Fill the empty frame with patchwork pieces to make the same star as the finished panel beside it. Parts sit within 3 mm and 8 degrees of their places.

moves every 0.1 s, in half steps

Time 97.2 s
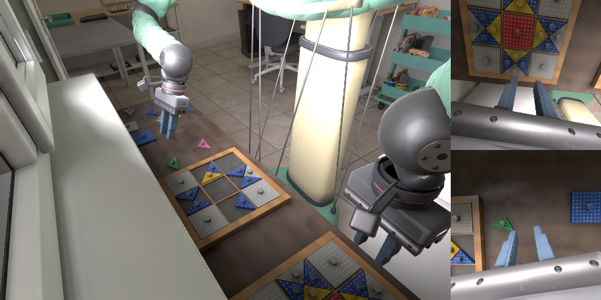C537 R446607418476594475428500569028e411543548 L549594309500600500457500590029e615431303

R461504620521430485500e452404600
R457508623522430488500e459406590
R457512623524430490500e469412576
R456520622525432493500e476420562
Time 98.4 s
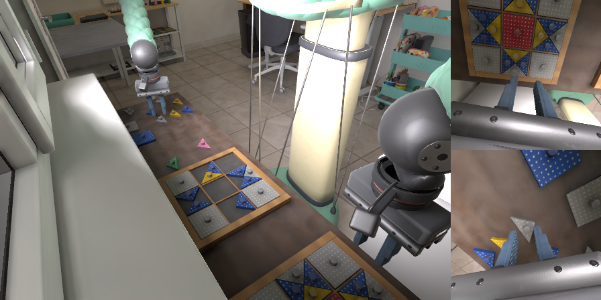C537 R429616466500600500402500480028e401512580 L549594309500600500457500590029e615431303

hold
R501508502
R499516502
R499522502
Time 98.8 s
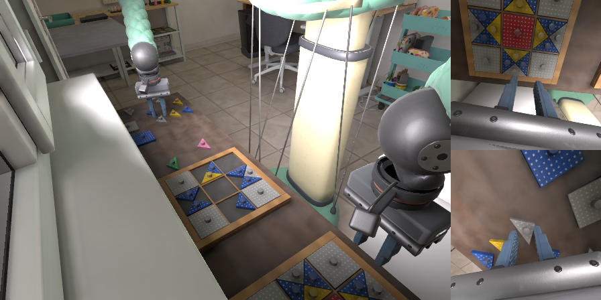C537 R428618466500600500402500480028e402513579 L549594309500600500457500590029e615431303

R499520502
R501514502
R501508502
hold
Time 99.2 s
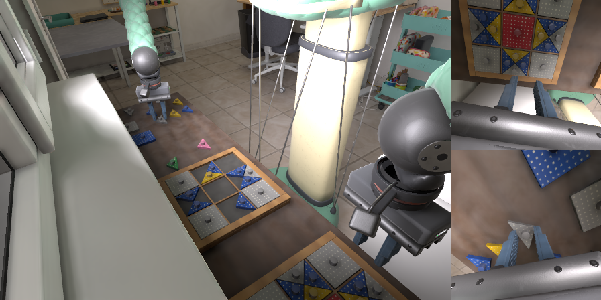C537 R428621466500600500402500480028e402515579 L549594309500600500457500590029e615431303

hold
R501498502500500500472
hold
hold
hold
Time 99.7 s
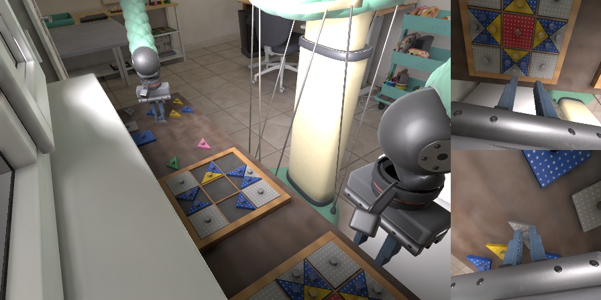C537 R428621466500600500402500480013e402515579 L549594309500600500457500590029e615431303

hold
hold
R501484502e493490494
R502470501e491484495
R509452490500504500500e491486489
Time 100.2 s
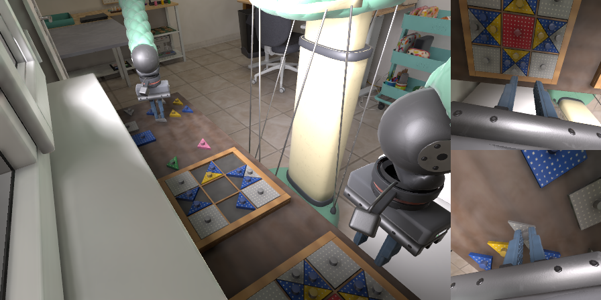C537 R428619466500600500402500480011e401513579 L549594309500600500457500590029e615431303

R518444474500510500500e490492478
R534446448500520500500e487508450
R550454423500530500500e488526421
R563468406500538500500e492542400
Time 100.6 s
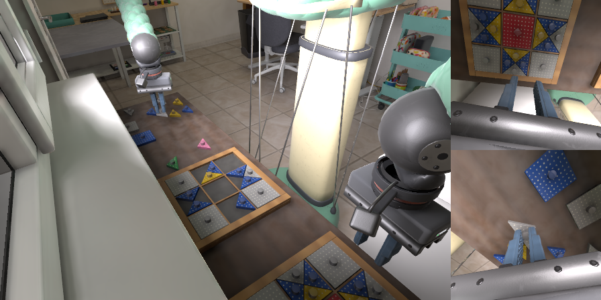C537 R435608456500600500400500493011e399514570 L549594309500600500457500590029e615431303

R565480398500540500500e499550389
R568488395500542500500e507556383
R568490397498540499500e516556384
R567490399498540499500e521554385
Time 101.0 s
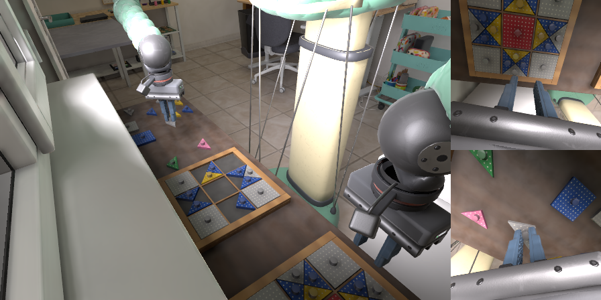C537 R449605433500600501403500523011e400525547 L549594308500600500457500590029e615431303

R567492399498540499500
R568492395499542502500
R568494395499542502500
R568496395500540500500e547546383
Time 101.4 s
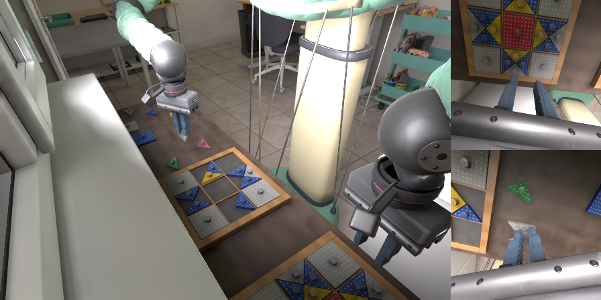C537 R461604414500600501412499548011e407537524 L549594309500600500457500590029e615431303

R570500396498542499500e553544384
R565500398498540501500e559540390
R567502401498540499500e567540393
R568502395498542499500e575538389
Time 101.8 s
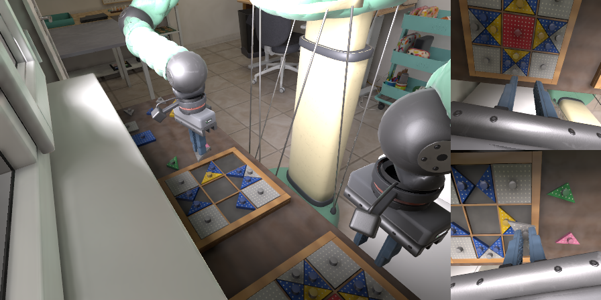C537 R476605388500600501433500575011e419546500 L549594309500600500457500590029e615431303

R565506398500540500500e577534393
R568510397499540502500e585530396
R568514397498540501500e591526397
R564518404498538501500e588520407
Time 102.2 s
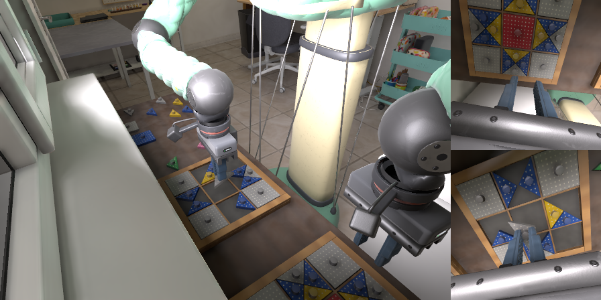C537 R490608366500600501458499591011e436552480 L549594309500600500457500590029e615431303

R557522413498536499500e585516417
R539518439498524499500
R525514464498516499500
R510508486
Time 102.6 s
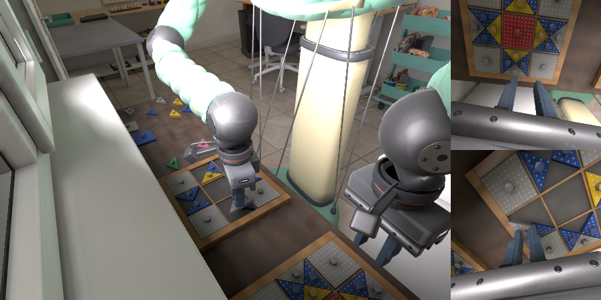C537 R499612351501600501477499597011e449555467 L549594309500600500457500590029e615431303

R502504499
hold
hold
hold
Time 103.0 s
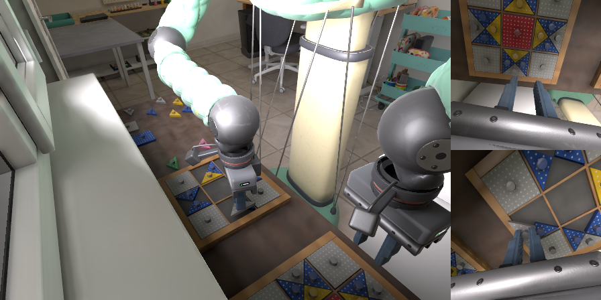C537 R499613351501600500478500597011e449556467 L549594309500600500457500590029e615431303

R502508501
R499518502
R499520502
R499516504
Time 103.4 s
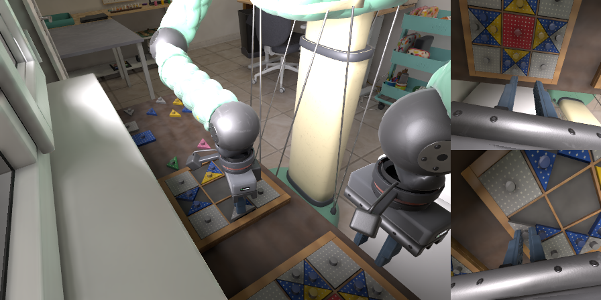C537 R499616350501600500478500597011e450556467 L549594309500600500457500590029e615431303

R501510502
R504506501
hold
R502500501
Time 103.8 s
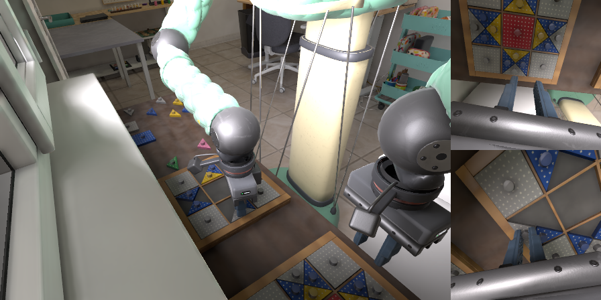C537 R500618350501600500478500597011e451557467 L549594309500600500457500590029e615431303

R502500501500500500500
hold
hold
R501496502
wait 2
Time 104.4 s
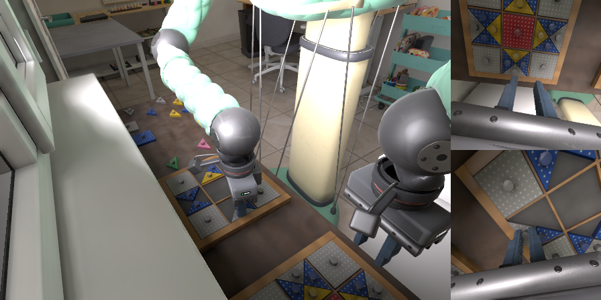C537 R500618350500600501478499598011e451557467 L549594309500600500457500590029e615431303

hold
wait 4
R501496502500500500510
R501498502500500500508
R500498500
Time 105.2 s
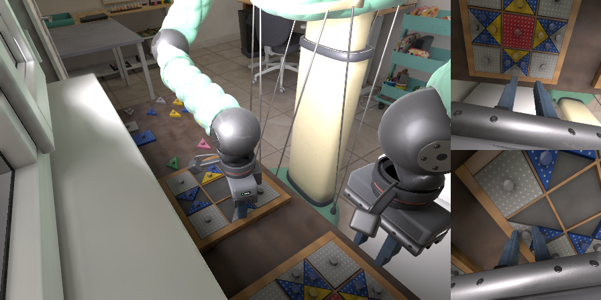C537 R500618350501600501478499598021e452557467 L549594309500600500457500590029e615431303

hold
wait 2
R501494504
R501486504
R498478506
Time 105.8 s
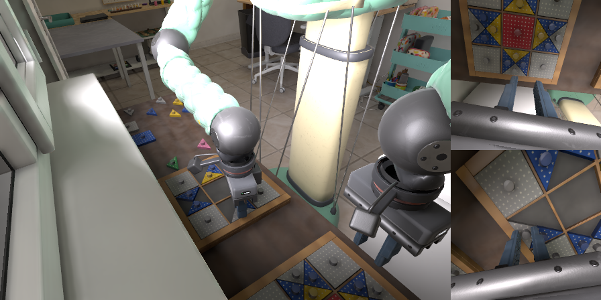C537 R500618350501600501478499598019e451557467 L549594309500600500457500590029e615431303

R493468517
R485460535500502500509
R471462562
R459468588500504500500e447504568
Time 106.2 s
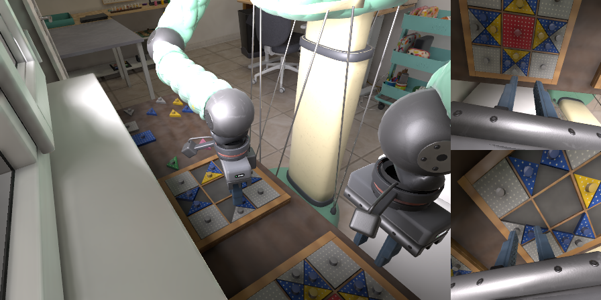C537 R496611357500600501479499598028e446557474 L549594309500600500457499590029e615431303

R451478604500504500500e442504585
R446484611500506500500e443506594
R445490617500506500500e447506601
R445490617500506500500e451502604
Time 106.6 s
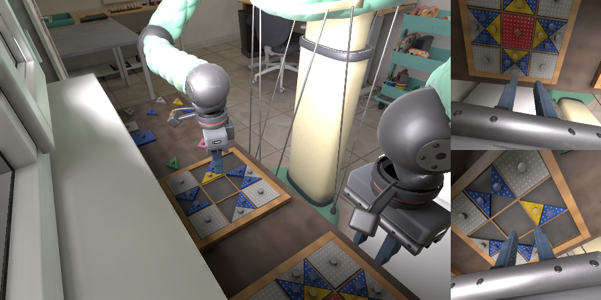C537 R487607377500600500482500598028e433559495 L549594309500600500457500590029e615431303

R445492617e456496606
R447494616502504501500e460494607
R445496615502506501500e464490608
R445496615500506500500e467486613
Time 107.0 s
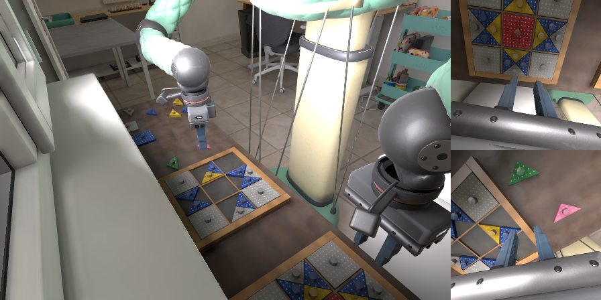C537 R476606401500600500485500599028e424557520 L549594309500600500457500590029e615431303

R443498617500504500500e470482616
R445500617500504500500e474478617
R445500615502506501500e481474615
R445502615502506501500e486470617
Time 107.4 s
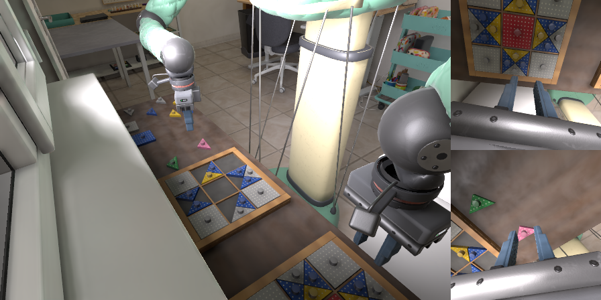C537 R464606425500600499489501599028e419553547 L549594309500600500457500590029e615431303

R443506617500506500500e489464622
R446508613500504500500e494462619
R445512615500504500500e501458617
R448518614500504500500e506456614
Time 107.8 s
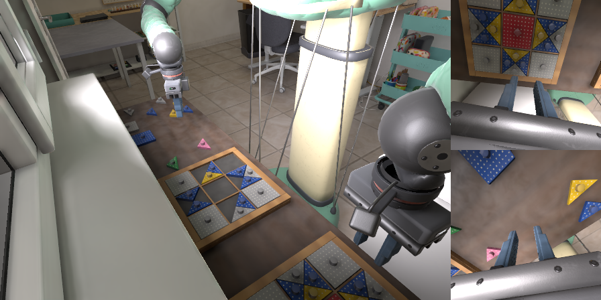C537 R451608452500600499493501600028e418544574 L549594309500600500457500590029e615431303

R446524613500506500500e511452612
R451526604
R461526584502504501500
R473522557
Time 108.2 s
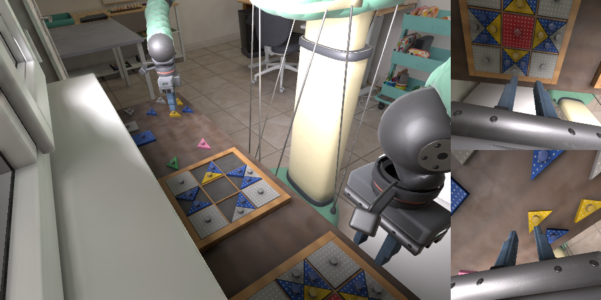C537 R441614473500600500496500600028e422535596 L549594309500600500457500590029e615431303

R486512527
R495506511
hold
hold
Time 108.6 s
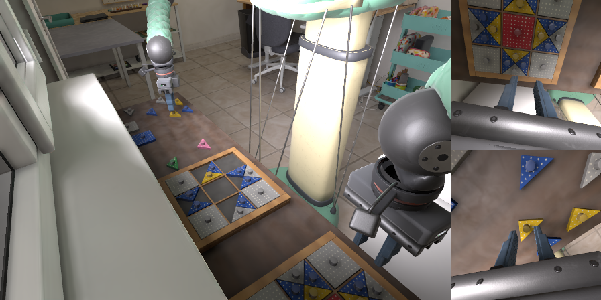C537 R439616477500600500497500600028e423534599 L549594309500600500457500590029e615431303

hold
R501506504
R501516504
R501522502
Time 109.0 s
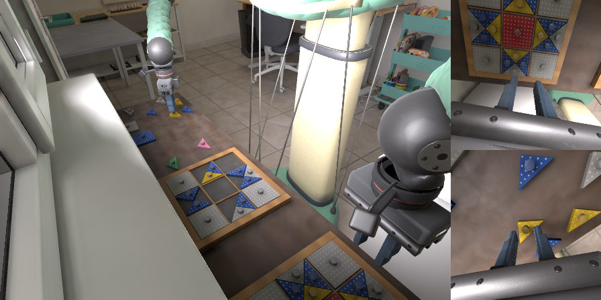C537 R439618477500600500497500600028e423535599 L549594309500600500457500590029e615431303

R501520502
R501514502
R499508502
hold
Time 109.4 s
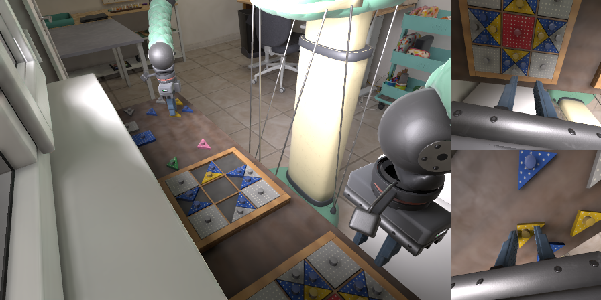C537 R439621477500600500497500600028e424536598 L549594309500600500457500590029e615431303

hold
R501498502498500499471
hold
hold
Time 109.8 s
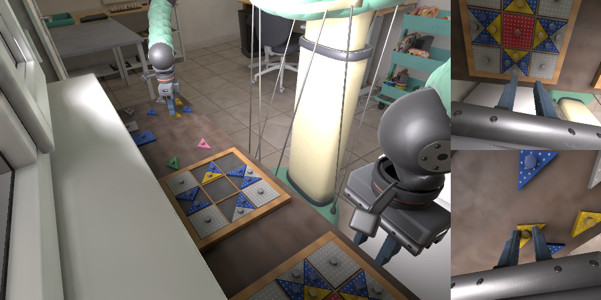C537 R439622477500600500497500600013e424536599 L549594309500600500457500590029e615431303

hold
hold
hold
R499484502
R502470501e488490492
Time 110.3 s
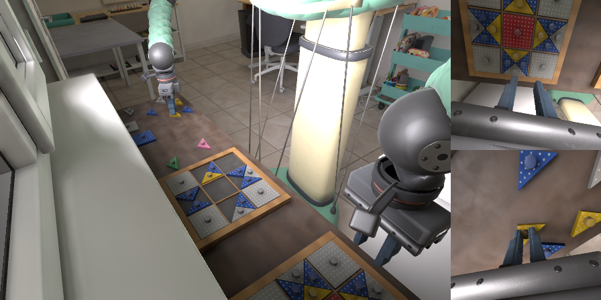C537 R439621477500600500497500600011e424536599 L549594309500600500457500590029e615431303

R508454488500496500500e480488482
R517444470500488500500
R530444440500478500500
R544452413500468500500
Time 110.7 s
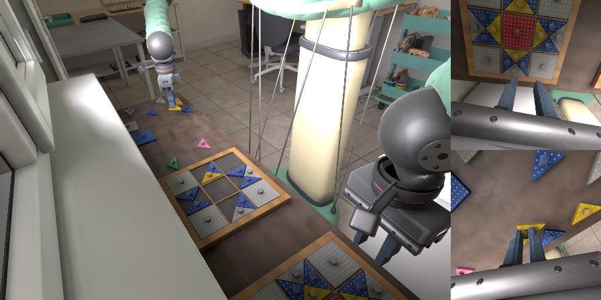C537 R442610470500600500488500599011e420535593 L549594309500600500457500590029e615431303

R554468395500462500500e466534373
R557480385500458500500e468532359
R557488383500456500500e476530353
R559490384500456500500e483524351
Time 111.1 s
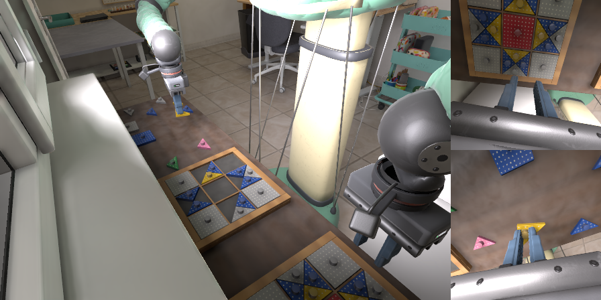C537 R453606446500600500460500591011e414542565 L549594308500600500457500590029e615431303

R559490384498456499500e490518351
R560492382498456499500e496514351
R560494382498456499500e502510351
R559496386500458500500e509504355
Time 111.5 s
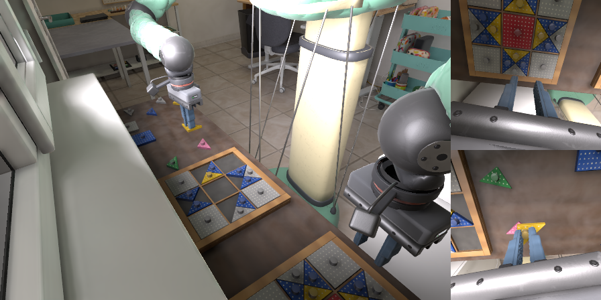C537 R464605424500600500435500576011e412545535 L549594309500600500457500590029e615431303

R557498383498458499500e516498355
R560500382498456499500e522494354
R558502382498456499500e530490357
R560504382498456499500e537488359
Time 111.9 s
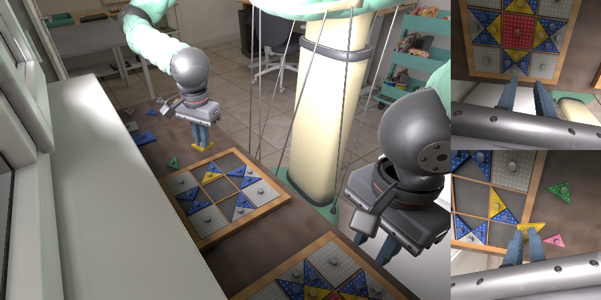C537 R477606395501600500413500549011e416544506 L549594309500600500457500590029e615431303

R560508382498456499500e547486362
R559514384498458501500e554488368
R556518389498460501500e560488376
R547520403500464500500e558490394
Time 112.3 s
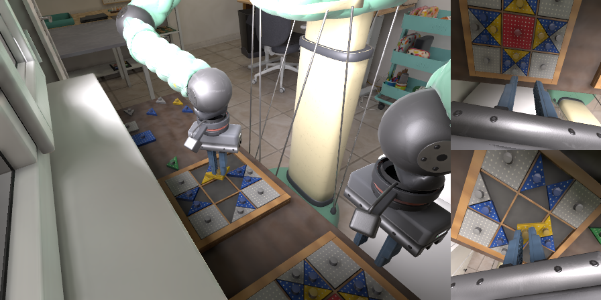C537 R489609370500600500402500520011e425541479 L549594309500600500457500590029e615431303

R535518429498472499500e548492420
R523514457498484499500
R509508482498492499500
hold
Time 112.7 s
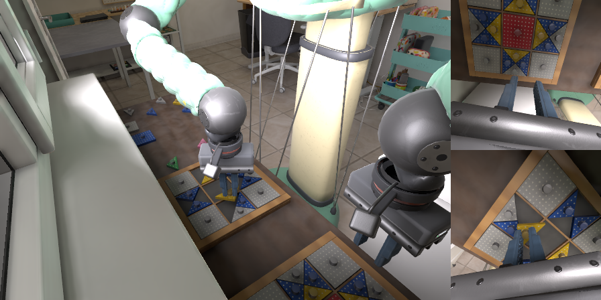C537 R494613359501600500400501506011e432540468 L549594309500600500457500590029e615431303

hold
R501498504
hold
hold
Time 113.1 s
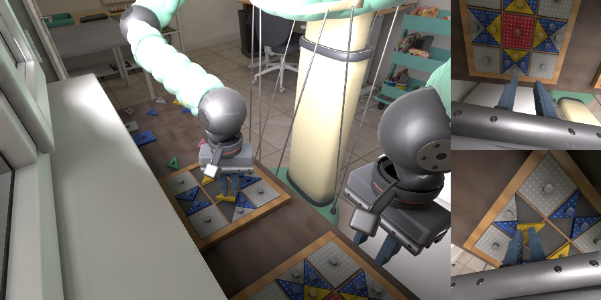C537 R494613359501600500400501506011e432540468 L549594309500600500457500590029e615431303

R499508502
R499518502
R499520504500502500500
R501516504
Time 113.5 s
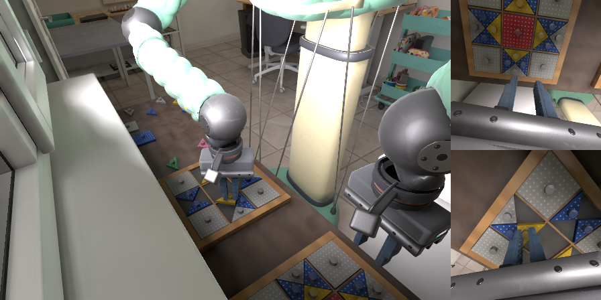C537 R494616359501600500400501506011e433541468 L549594309500600500457500590029e615431303

R501510504
R501506502
R499502502
R501502502
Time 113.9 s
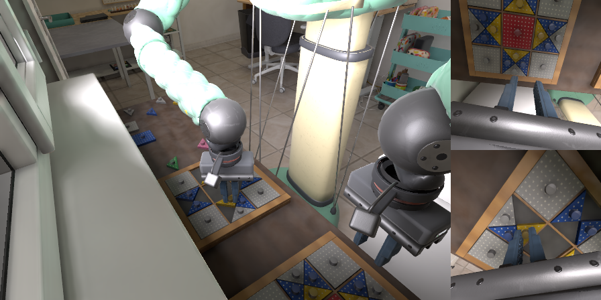C537 R494618359501600500400501507011e434542469 L549594309500600500457500590029e615431303

hold
hold
R501498502500500500510
R501498502500500500508
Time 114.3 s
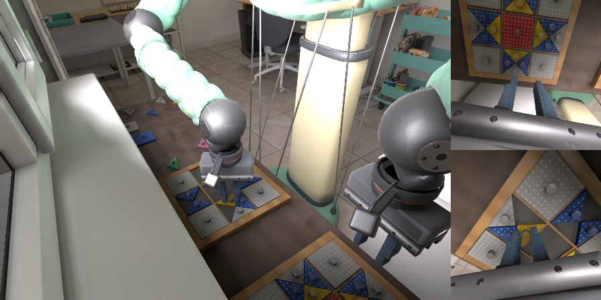C537 R494619359501600500400501507021e434542469 L549594309500600500457500590029e615431303

hold
hold
hold
R499494504
R499492504
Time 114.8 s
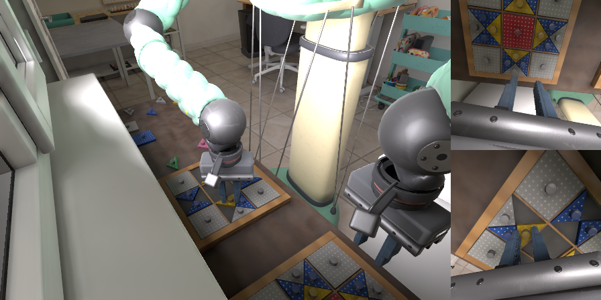C537 R494618359501600500400501507019e434542469 L549594309500600500457500590029e615431303

R501488502
R501480504
R495468515500506500500
R490462535500514500509
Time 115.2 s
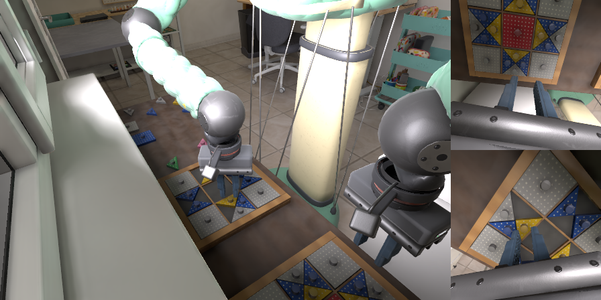C537 R494615360501600500400501508019e432542470 L549594309500600500457500590029e615431303

R478462567499526502500e467500549
R468466595499538502500e457508577
R460474615500546500500e456518600
R457484623501550498500e463526612
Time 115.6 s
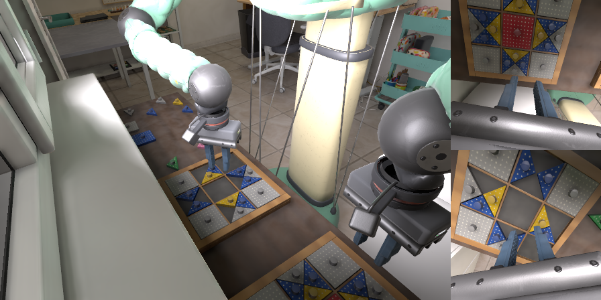C537 R487608381500600500407500537028e423543487 L549594309500600500457500590029e615431303

R457490625500552500500e469526620
R456492627500554500500e476526624
R456492627502554501500e481522628
R457494625502552501500e487518630
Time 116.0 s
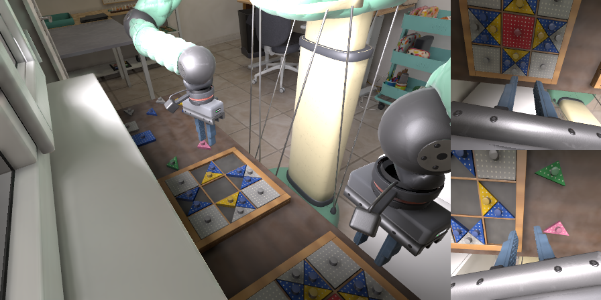C537 R477606407500600499428500570028e417548515 L549594309500600500457500590029e615431303

R456498627502552501500e491514635
R456498627500552500500e497508637
R456500629500552500500e502504642
R454502628500552500500e510498643
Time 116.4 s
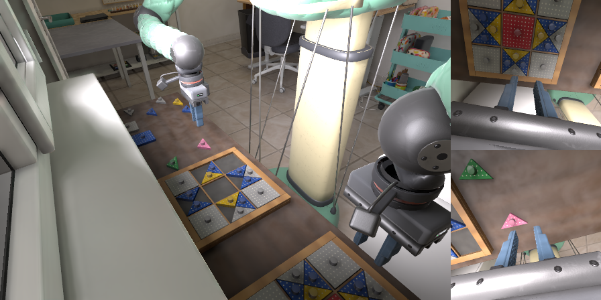C537 R468606434500600499459501591028e417550546 L549594309500600500457500590029e615431303

R456504627500552500500e514492642
R457506625500552500500e519482639
R456512627502552501500e525478641
R456518627502552501500e532470639
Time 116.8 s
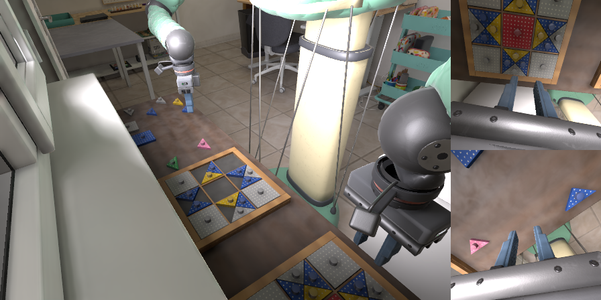C537 R460608457500600500492500600028e421547577 L549594309500600500457500590029e615431303

R457524623500550500500e536466632
R460528615500548500500e536462619
R468528593500538500500e530468590
R478522567500526500500
